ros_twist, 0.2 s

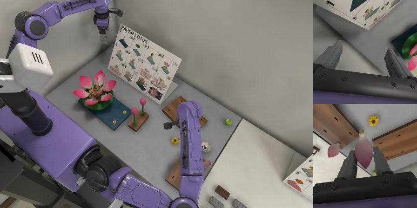R 441 -379 195, 14 -9 -99, 48 88 -1, 37. L 620 276 258, 0 0 -100, -80 -59 0, 94. Base. Camera -4 -458 1085, 46 26 -85, 59 -80 7

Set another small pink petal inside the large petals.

right_twist: {linear: {x: 0.052, y: 0.215, z: 0.082}, angular: {x: 0.02, y: -0.03, z: 1.49}}
right_gripper: {position: 0.037}
left_twist: {linear: {x: 0.000, y: 0.000, z: 0.000}, angular: {x: 0.00, y: 0.00, z: 0.00}}
left_gripper: {position: 0.094}
cmd_vel: {linear: {x: 0.000, y: 0.000}, angular: {z: 0.00}}
